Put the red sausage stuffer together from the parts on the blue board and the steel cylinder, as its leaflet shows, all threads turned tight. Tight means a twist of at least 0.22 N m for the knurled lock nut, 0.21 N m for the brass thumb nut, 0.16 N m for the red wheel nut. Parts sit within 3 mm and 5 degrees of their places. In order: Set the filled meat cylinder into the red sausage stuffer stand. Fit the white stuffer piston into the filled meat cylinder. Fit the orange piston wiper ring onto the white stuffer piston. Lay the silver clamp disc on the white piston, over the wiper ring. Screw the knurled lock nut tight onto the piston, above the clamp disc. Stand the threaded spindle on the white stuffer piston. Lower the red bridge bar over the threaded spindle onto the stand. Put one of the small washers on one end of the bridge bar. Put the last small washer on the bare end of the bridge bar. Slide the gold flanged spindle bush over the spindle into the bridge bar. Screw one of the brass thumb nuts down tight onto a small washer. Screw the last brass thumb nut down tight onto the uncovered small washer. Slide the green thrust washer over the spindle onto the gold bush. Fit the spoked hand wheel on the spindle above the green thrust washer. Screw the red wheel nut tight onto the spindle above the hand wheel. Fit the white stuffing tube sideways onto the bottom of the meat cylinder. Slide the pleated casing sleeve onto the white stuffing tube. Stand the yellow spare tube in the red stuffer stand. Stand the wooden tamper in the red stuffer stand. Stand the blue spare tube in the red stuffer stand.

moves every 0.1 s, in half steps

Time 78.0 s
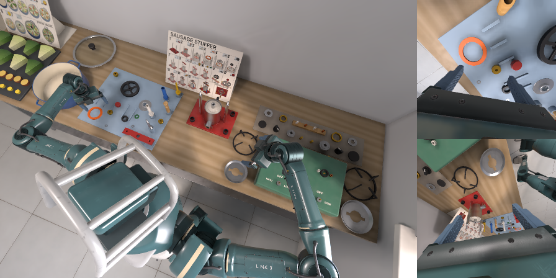C570 R546692309473591532439510421110e570648218 L349750391500600499591500541098e333686318

L425548503501504501500e500506497
L452540502
L480518502
hold
hold
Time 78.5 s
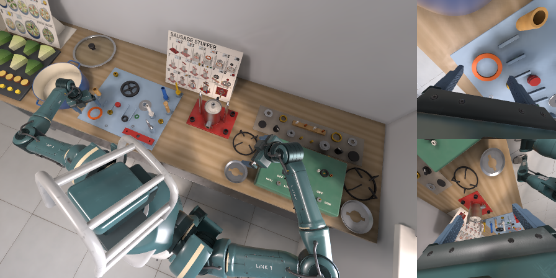C570 R546692309473591532439510421110e570648218 L337757391500600500592500539098e333686318

L500500500
L501510499
L506526494
L507538496501500501500
L506542497
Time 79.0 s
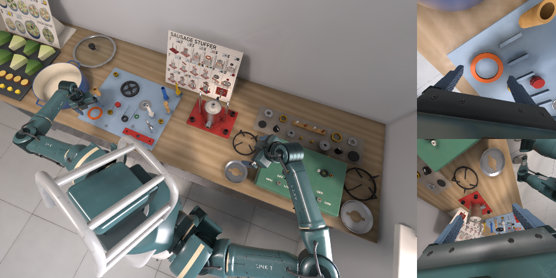C570 R546692309473591532439510421110e570648218 L338761390500600500592500539098e333686318

L501538499e504506507
L500530500e504508510
L500518500
hold
hold
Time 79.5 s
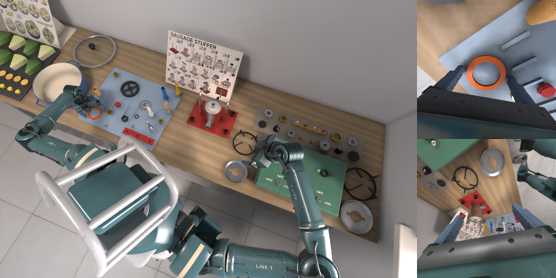C570 R546692309473591532439510421110e570648218 L339768390499600501592501539098e334687320

L500500500500500500460
L500500500500500500460
L500500500500500500460
L500500500500500500460
L500500500500500500490
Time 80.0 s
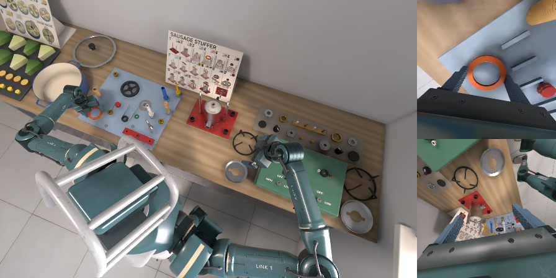C570 R546692309473591532439510421110e570648218 L339768390499600501592501539082e334687320

L500500500500500500490
L500500500500500500490
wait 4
L500476500
L503448500
L516424499e493496484
L533412499e495498486
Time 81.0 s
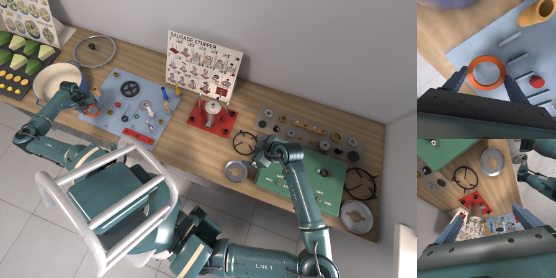C570 R546692309473591532439510421110e570648218 L339761390499600501592501539082e333686317

L557416498499498501500e499498496
L579428496497496500500
L595442498499496499500
L602452496500496500500
L605458496500496500500
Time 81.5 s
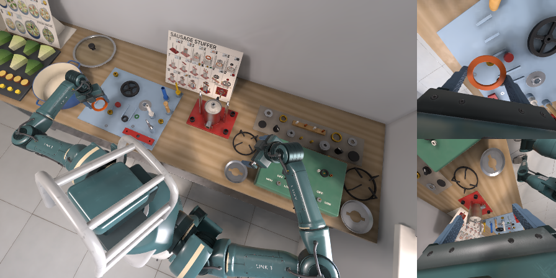C570 R546692309473591532439510421110e570648218 L361741389499600501591501542082e333684320

L608464496499496499500e516490543
L608466496499496499500
L606466498499496499500
L606466498500496500500
L608466496501496499500
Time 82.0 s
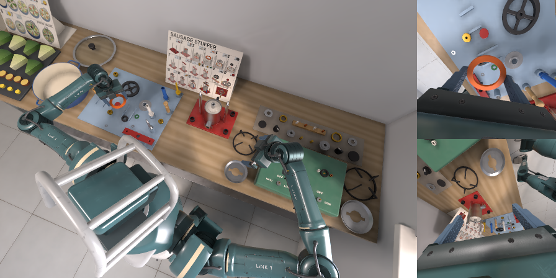C570 R546692309473591532439510421110e570648218 L386732389499600500589501545082e339679333

L608466496501496499500
L608466496499494499500
L608468496499494499500
L608468496
L606466495501496499500e567454555
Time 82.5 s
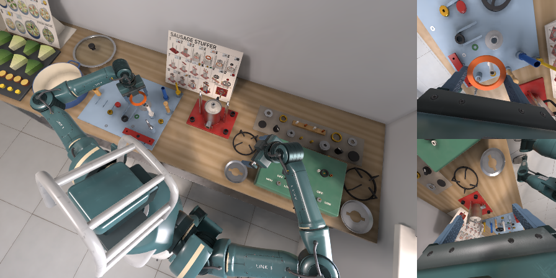C570 R546692309473591532439510421110e570648218 L418722388499600500587501550082e353670350

L605466496500496500500e577454554
L606464498500496500500e580458548
L608468496499496499500e587464544
L608466496500494497500e587464536
L608466496e593466530
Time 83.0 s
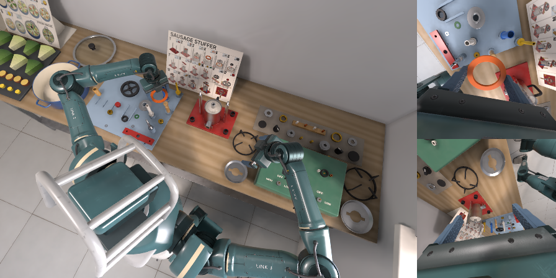C570 R546692309473591532439510421110e570648218 L443714387499600500585501553082e376658363

L608466496501496499500
L608466496500496500500
L605468496500494500500
L606468495
L608470496500496497500
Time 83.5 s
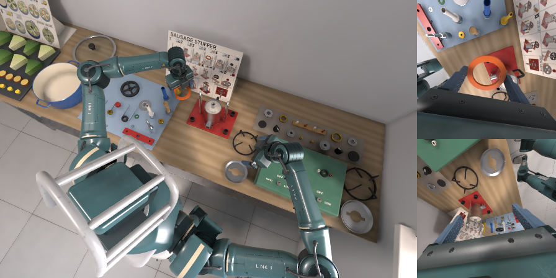C570 R546692309473591532439510421110e570648218 L475705386499600500582501557082e403652367

L608476496500496497500
L608494496501494499500
L608514496e609504478
L595544498501496499500
L576572499
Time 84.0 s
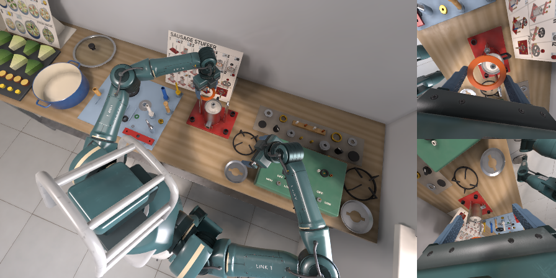C570 R546692309473591532439510421110e570648218 L501704385500600500580500560082e431652362

L547596502500498500500
L525606503
L510600502
L503584500
L499548501
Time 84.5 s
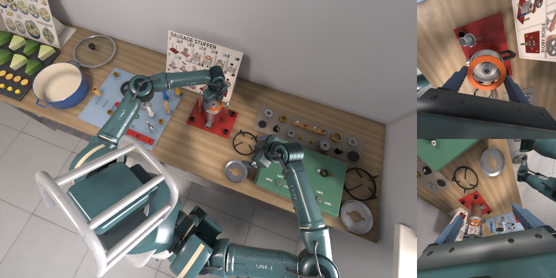C570 R546692309473591532439510421110e570648218 L510730384500600499579501561082e440665362

hold
L499500501
hold
L500500500
L500504500501500499500
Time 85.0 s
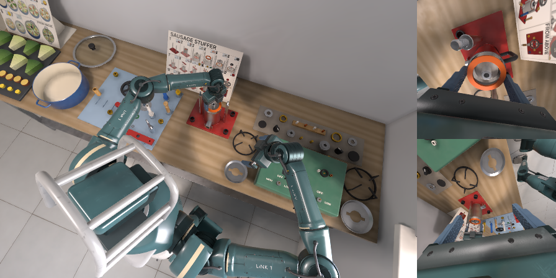C570 R546692309473591532439510421110e570648218 L510732385500600500579500561082e439666362

L499508499
L499512499501500499500
L500514500
L500512503
L499508501
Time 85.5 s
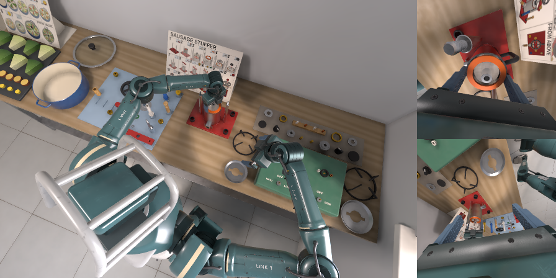C570 R546692309473591532439510421110e570648218 L510735385501600501579499561081e439668362

L497506503
L497504503
L499506501
L500506500
L501506499
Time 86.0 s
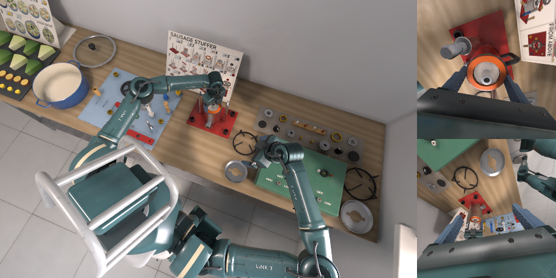C570 R546692309473591532439510421110e570648218 L509736385501600501579499561081e439668362

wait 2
L500502500
L500500500500498500510
hold
L501498499501500499500
hold
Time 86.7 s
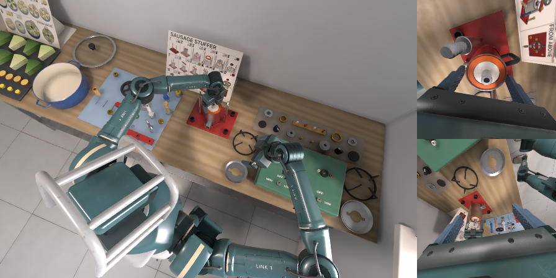C570 R546692309473591532439510421110e570648218 L510736385500600501579499561091e439668362

L500496500
L499484501
L500466500
L500446500
L500432500
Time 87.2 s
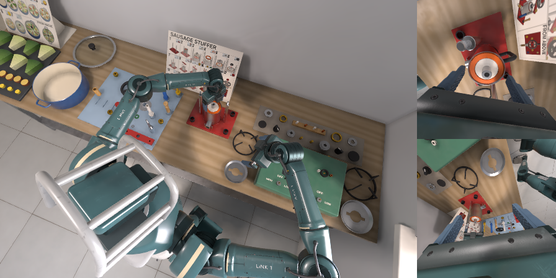C570 R546692309473591532439510421110e570648218 L510731385501600501579499561091e438665362

L500420500
L500414500
L500418500e506456489
L499432499
L499460499
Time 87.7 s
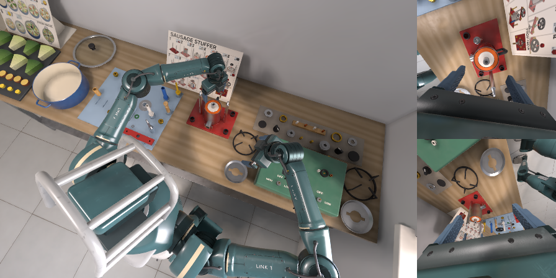C570 R546692309473591532439510421110e570648218 L510710385501600501579498562091e438654360

hold
L501500501
hold
hold
L465510506500498500500
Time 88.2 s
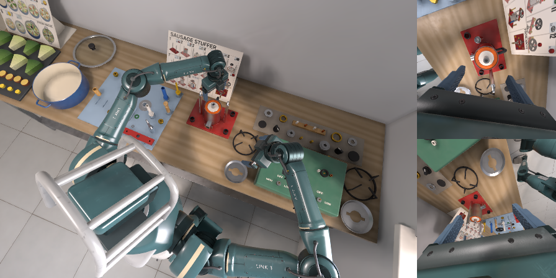C570 R546692309473591532439510421110e570648218 L510707385501600501579499561091e438654360

L430520514500494500500
L408526520500492500500
L402526519499494501460
L399528519499494501460
L398528518499492501460
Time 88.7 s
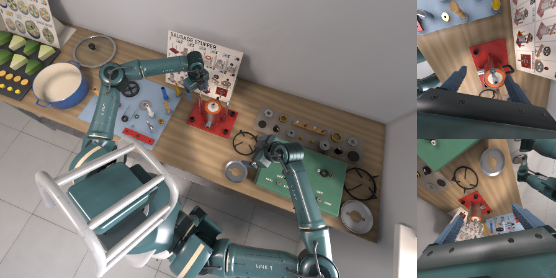C570 R546692309472591532439510421110e570648218 L487713389501600501575499566080e415655367

L396528519500492500500
L398528521500492500500e408508500
L399528519499492501500
L401528518499492501500
L399528519499492501500
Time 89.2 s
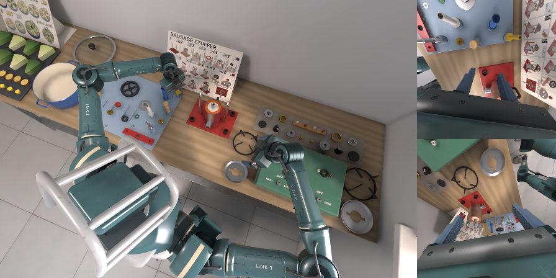C570 R546692309472591532439510421110e570648218 L460721394500600500570499571049e390659367

L399528519499492501500
L396530519499492501500
L399530519500492500500
L402534519500492500500
L403540518500494503500e437522469
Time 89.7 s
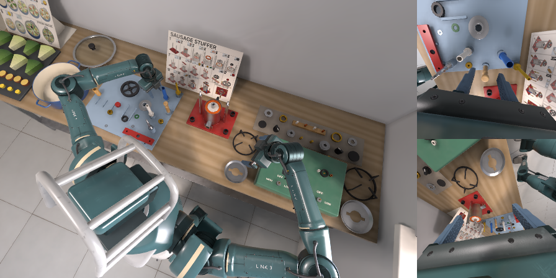C570 R546692309473591532439510421110e570648218 L436728399501600500565500576049e369665361

L406550518500494503500e445520469
L413558517500494500500e452522471
L428572514500494500500e469520480
L442582512500494500500
L466582508
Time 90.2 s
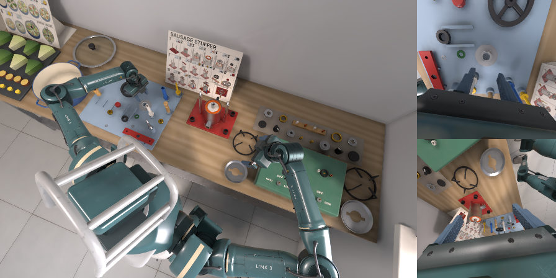C570 R546692309473591532439510421110e570648218 L413744403500600500561500579049e359671355

L484572504
L496544501
hold
L501500499
L501500499
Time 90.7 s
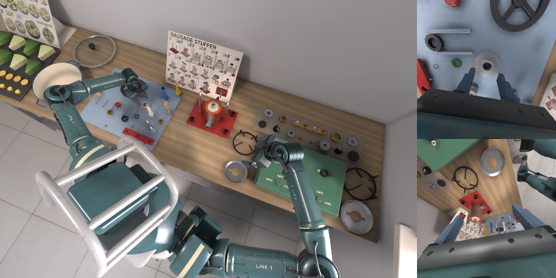C570 R546692309473591532439510421110e570648218 L410756403500600500561500580049e360673355

L500504500
L500518503
L499532504
L500540503
L500540503
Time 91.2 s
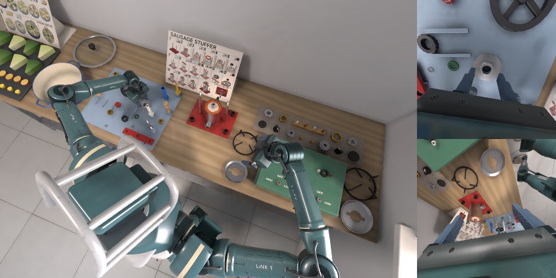C570 R546692309473591532439510421110e570648218 L409762404500600500560500580049e362674357

L500532500
L500524500
L500514500
hold
hold
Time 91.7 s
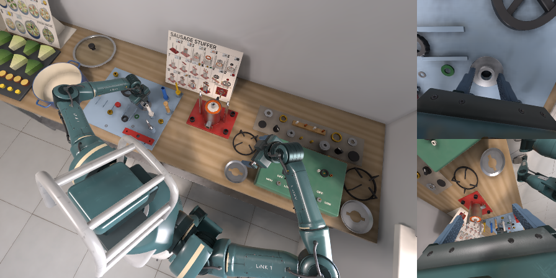C570 R546692309473591532439510421110e570648218 L410767404500600500561500580049e364675358

L500498500500500500460
L500498500500500500460
L500500500500500500460
L500500500500500500464
hold
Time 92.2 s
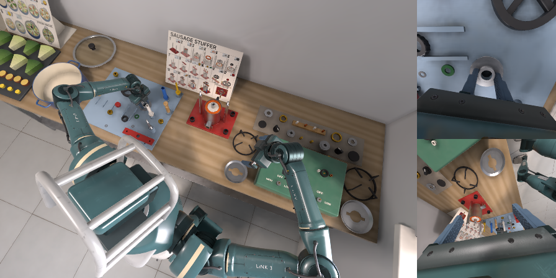C570 R546692309473591532439510421110e570648218 L410767404500600500561500580035e363675358

hold
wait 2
L500476500
L500448500
L503418500
L507400499
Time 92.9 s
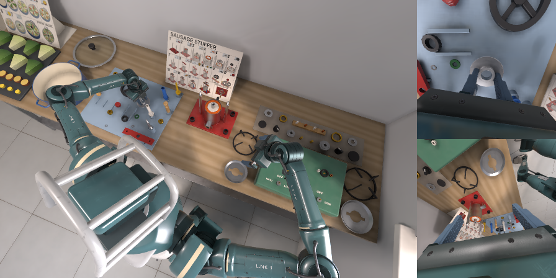C570 R546692309473591532439510421110e570648218 L410755404500600500560500580035e360673356

L521394496
L534398492e503476500
L553404488e515474510
L568412487e534470520
L581426483
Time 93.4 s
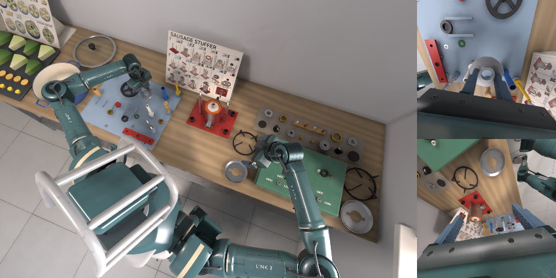C570 R546692309473591532439510421110e570648218 L423730402500600500560500580035e362667357

L588434482
L595444481
R500500500 L598452481
L601456481
L601456481
